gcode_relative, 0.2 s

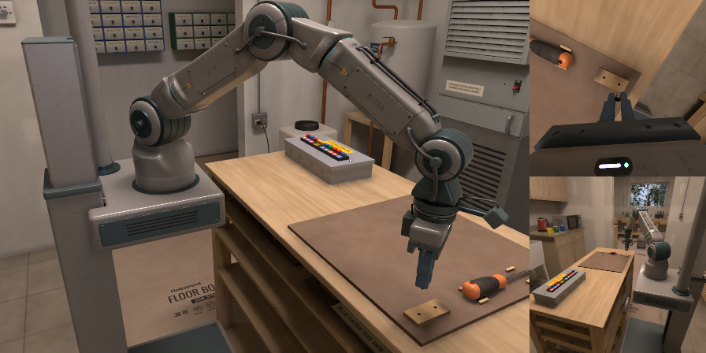R 378 -550 92, 0 -1 -100, -85 -53 0, 10. Base. Camera -120 -970 521, 39 84 -38, 91 -42 0

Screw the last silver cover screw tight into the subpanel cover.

G91 G1 X13.3 Y39.0 Z17.7 A0.1 B-0.1 C12.3 S0.2
